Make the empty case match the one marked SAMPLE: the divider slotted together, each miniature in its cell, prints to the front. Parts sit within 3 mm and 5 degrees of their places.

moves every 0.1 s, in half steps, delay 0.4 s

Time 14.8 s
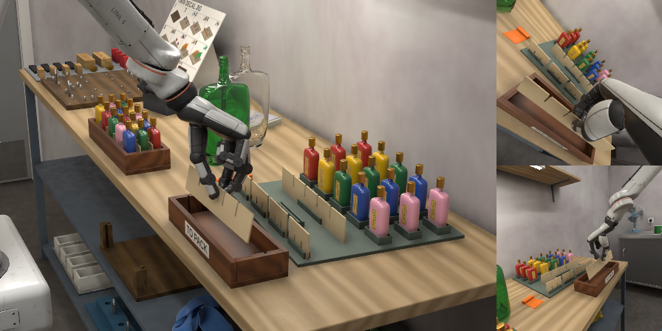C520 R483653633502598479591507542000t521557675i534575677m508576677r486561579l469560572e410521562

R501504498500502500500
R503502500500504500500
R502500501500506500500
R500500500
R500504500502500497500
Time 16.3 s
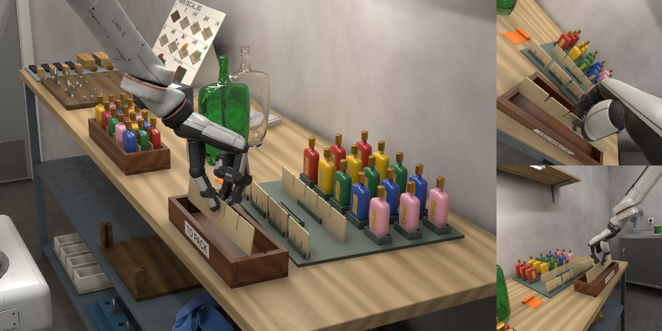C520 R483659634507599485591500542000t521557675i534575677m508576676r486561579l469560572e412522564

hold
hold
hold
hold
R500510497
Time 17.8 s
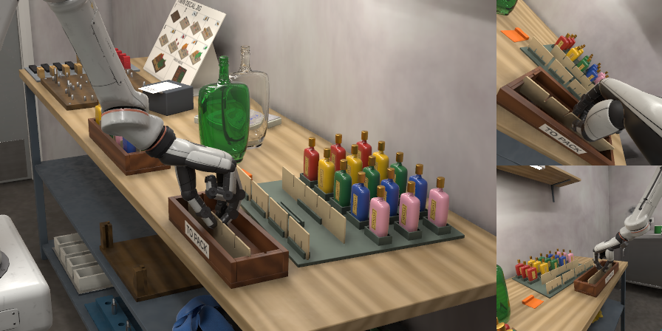C520 R482668633521598492590484541000t521557675i534575677m508576677r486561579l469560572e412525569

Rt500499500i500501500m500501500
R500498497t500499500i501501500
R500496497t500498500i500502500m500502500
R500490497t500498500i500502500m500502500
R500472497t500497500i500504500m500504500
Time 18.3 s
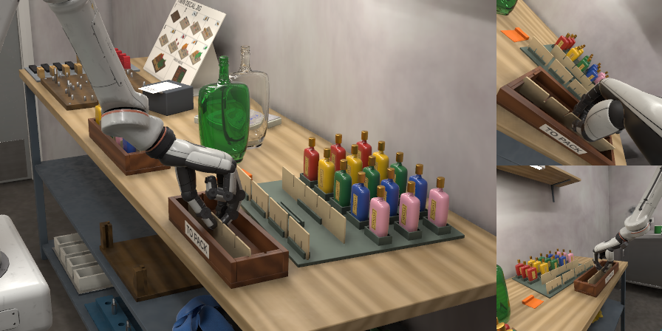C520 R482668633521597492590484541000t521556676i533576677m509576677r486561579l469560572e412525569

R506456502i500504500r500499501l500499501
R531454521t500497500i500504500m500503500r500498506l501497504
R560464546499502502500m500502501r500498505l502496506
R580482561498502503500t500498501i500502501m500502501r500498509l501498507
R589492568498502503500r500499506
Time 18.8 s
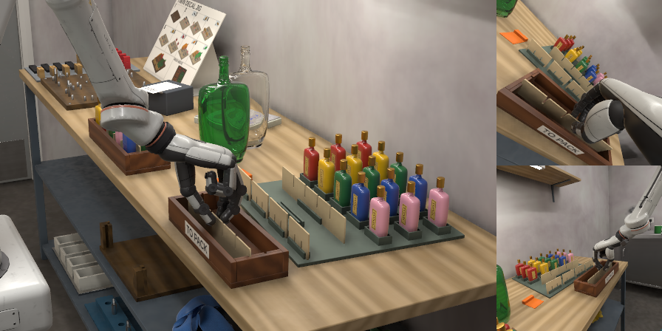C520 R482665633521597492590484541007t521552676i534580677m509580677r486561579l469559572e411524568

R589496568499502502500r499500505l500500503
R591496569500504500500r500500503l500500502
R589496568500504500500r500500503l500500502
R590496566500502500500l501500503
R588496562501502498500r500499502
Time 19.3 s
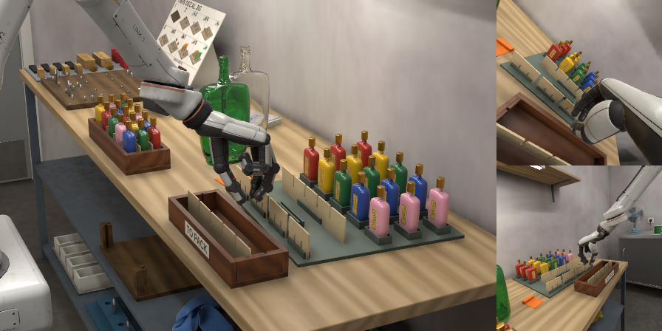C520 R500659647518598490591488540013t521549677i534583678m509583678r486558589l469556580e417528571

R582496560501502498500
R565500547
R544502528
R523502513
R511500506
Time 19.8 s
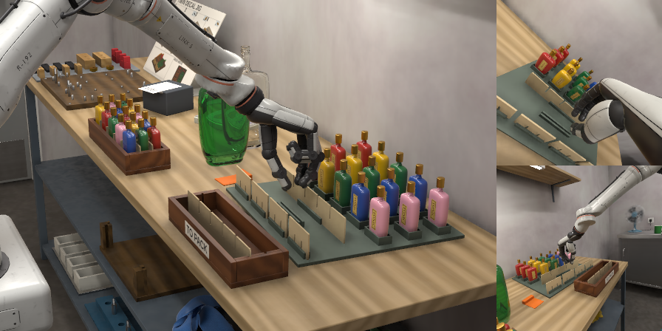C520 R524659665515598487592491538013t521549677i534583678m509584678r486558593l470556584e430545583

hold
R498500499
hold
hold
hold
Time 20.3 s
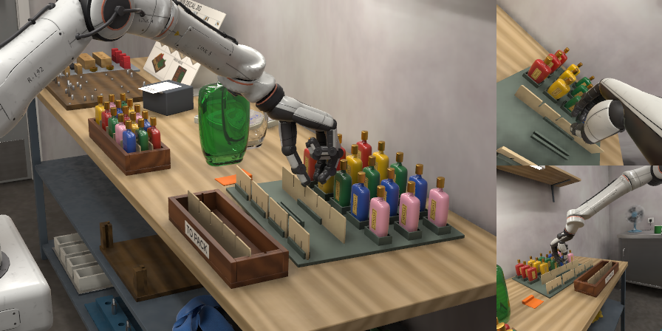C520 R532659672515598487592490538013t521549677i534583678m509584678r486557594l470556584e436556588

R498516499t501506500i500494500m500495500
R496534499
R497540498t500506500i500493500m500495500
R498528499t500505500i500494500m500495500
R500516497t500503500i500497499m500495500
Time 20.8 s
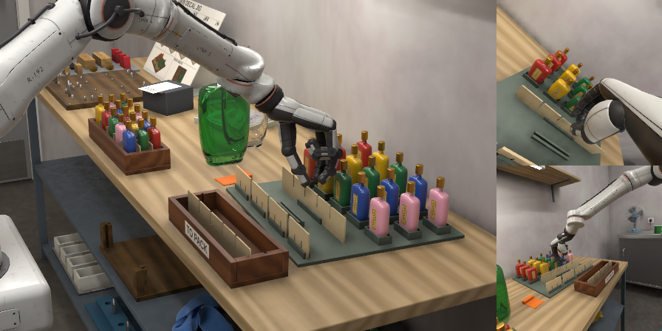C520 R532660672516598488592490538013t521549677i534583678m509584678r486557594l470556584e436556588

R498508496t501505498i499495498m500498499
R498504496t502516494i498492496m500495496r500500497l500500498
Rt503525490i497487495m499491494r500500496l501500496
Rt503528489i496486494m499489494r500500496
Rr500500496l501501496
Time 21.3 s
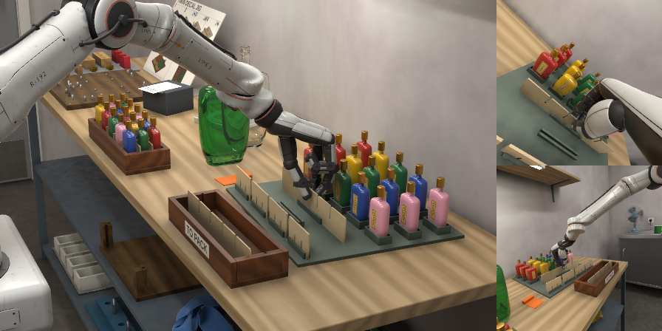C520 R532668672516598488592490538000t521555678i534576679m509576679r486557594l470556584e437560590

Rt504526490r500500496l501501496
Rr500500496
R498496496r500501496l500501497
R498480496r499501496l500501497
R493458492499500502500
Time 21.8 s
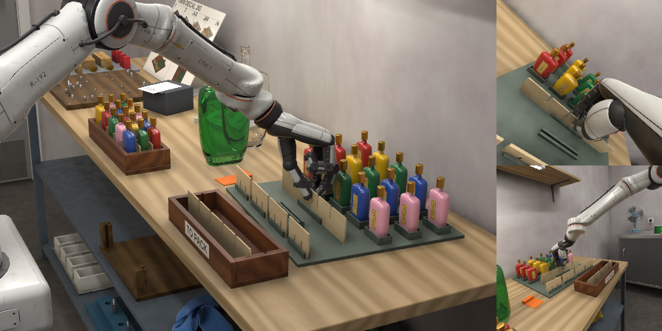C520 R532668672516598488592490537000t521558676i533576678m509576677r486557588l470556579e437560590

R474436475r499501497l500501497
R450430454498498506500
R430436439497496508500
R424450432496496509500r500502498l500501499
R419468428494498511500
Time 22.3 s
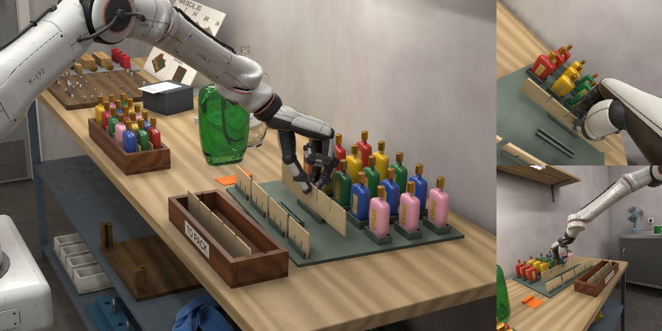C520 R531663671515598487592490537000t521558676i533576678m509576677r486558583l470558575e436558589

R416476426493498512500
R413488426492498511500
R416498429492498511500
R426510436493498510500
R439516448496498509500
